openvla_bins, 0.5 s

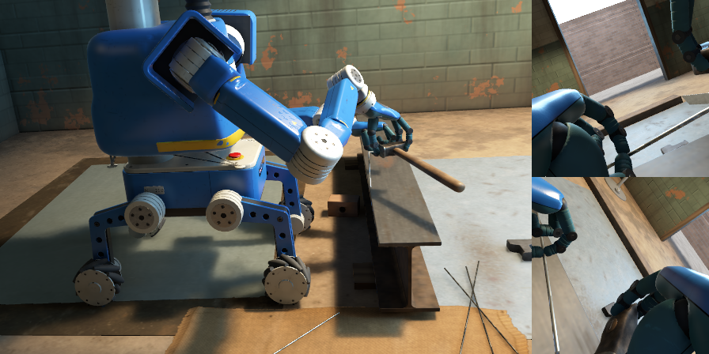R 329 -80 1541, 17 95 25, 94 -23 23, 56, tips 14 13 124, 24 78 125, -2 90 126. L 362 -68 1692, 47 86 -17, -84 50 21, 0, tips 17 -37 106, 22 -51 108, 7 -45 63. Base. Camera 784, -8 -94 -33

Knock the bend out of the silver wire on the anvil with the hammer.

126 104 120 128 128 128 110 128 128 128 128 128 128 128 128 128 126 115 124 140 103 136 0 128 128 128 128 128 128 128 128 128 128 128 128
